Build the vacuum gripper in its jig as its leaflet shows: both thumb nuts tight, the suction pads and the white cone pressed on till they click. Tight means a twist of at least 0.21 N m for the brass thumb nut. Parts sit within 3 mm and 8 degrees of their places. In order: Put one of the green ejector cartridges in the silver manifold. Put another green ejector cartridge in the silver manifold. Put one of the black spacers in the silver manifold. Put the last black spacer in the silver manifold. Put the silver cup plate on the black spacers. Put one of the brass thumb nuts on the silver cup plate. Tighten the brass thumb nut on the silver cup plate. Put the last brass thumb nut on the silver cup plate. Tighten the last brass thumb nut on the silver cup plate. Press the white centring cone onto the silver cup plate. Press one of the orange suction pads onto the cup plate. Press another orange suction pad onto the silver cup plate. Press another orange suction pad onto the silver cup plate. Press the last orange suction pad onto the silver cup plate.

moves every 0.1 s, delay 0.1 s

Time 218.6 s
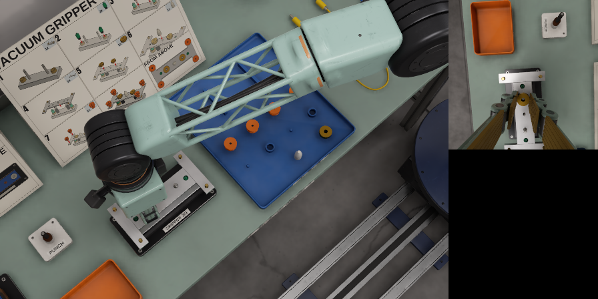C569 R461798333500600500451500587026e571686369

R500499499500499500509
hold
hold
R500500500500498500500
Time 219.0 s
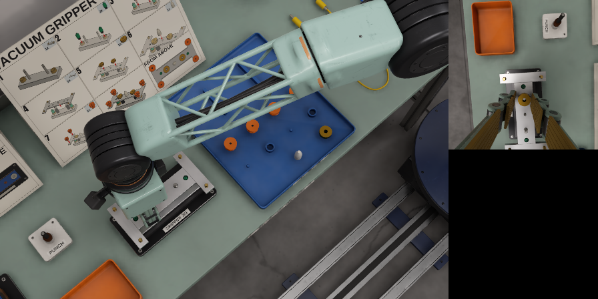C569 R462797333500600500451500587036e571686368

R500500500500491500500
R500501500500481500500
R500501500500471500500
R500501500500464500500
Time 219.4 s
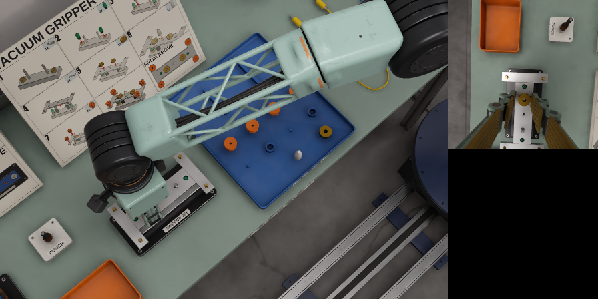C569 R461798333500600500438500579036e571687368

R500500500500461500500
R500500500500460500500
R500500500500461500500
R500500501500461500500
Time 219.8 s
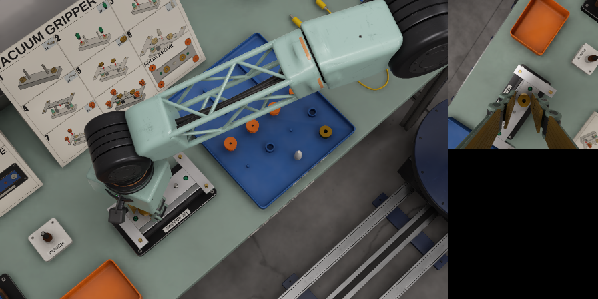C569 R461798333500600500405500531036e571686368

R500500500500461500500
R500500500500461500500
R500500500500461500500
R500500500500460500500
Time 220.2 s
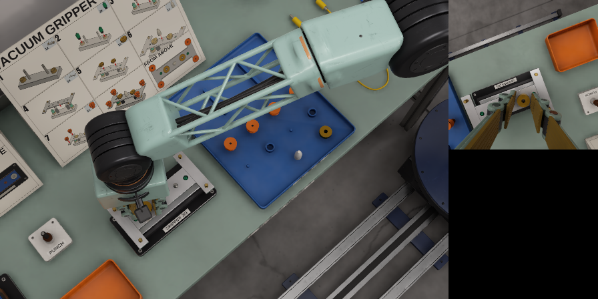C569 R461798333500600500404500472036e571686369

R500500500500461500500
R500500500500461500500
R500500500500461500500
R500499500500461500500
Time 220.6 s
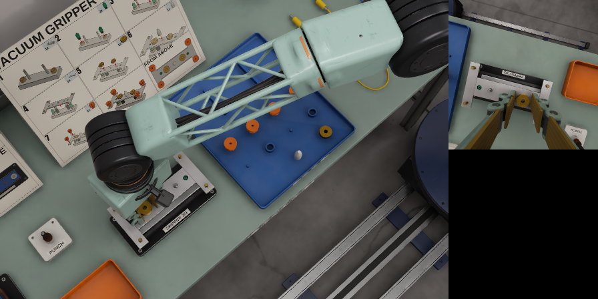C569 R462798333500600500438500422036e571686369

R500500500500461500500
R500500500500461500500
R500500500500461500500
R500500500500461500500
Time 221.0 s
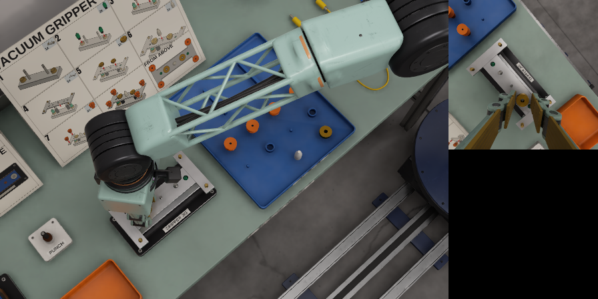C569 R462798333500600500494500400036e571686369

R500500500500461500500
R500500500500461500500
R500500500500461500500
R500500500500461500500
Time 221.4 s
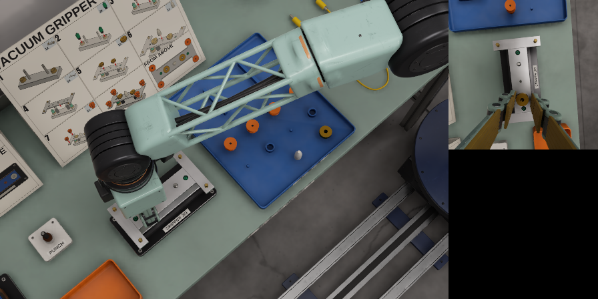C569 R461798333500600500552500415036e571686369

R500500500500461500500
R500500500500461500500
R500500500500461500500
R500500500500461500500
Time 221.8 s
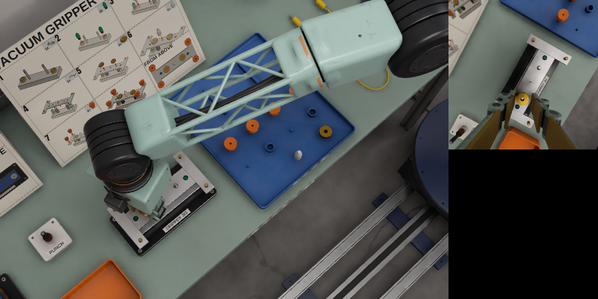C569 R461798333500600500592499460036e571687369

R500500500500461501500
R500501500500461501500
R500500500500461500500
R500500500500461500500
